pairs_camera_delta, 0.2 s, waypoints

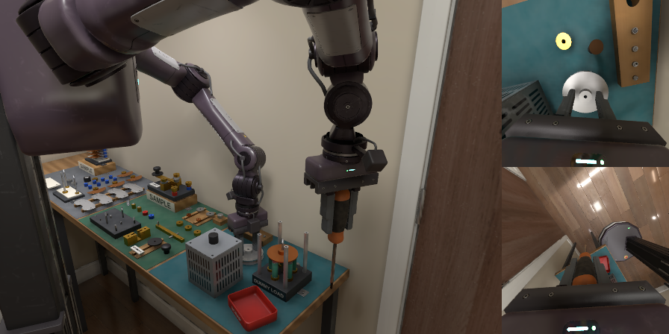R 147 96 624, 1 93 36, -94 13 -31, 29. L -8 245 1096, 1 93 36, 87 -19 46, 39. Base. Camera 647, -1 -93 -36

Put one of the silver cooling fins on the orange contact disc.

R: position x=+0 y=+0 z=+0 rotation rx=-0.4 ry=+0.1 rz=-0.1 grip=-29 | L: position x=+0 y=+0 z=+1 rotation rx=-0.5 ry=+0.0 rz=-0.2 grip=-39 | base forward=+0 left=+0 turn_left=+0.0
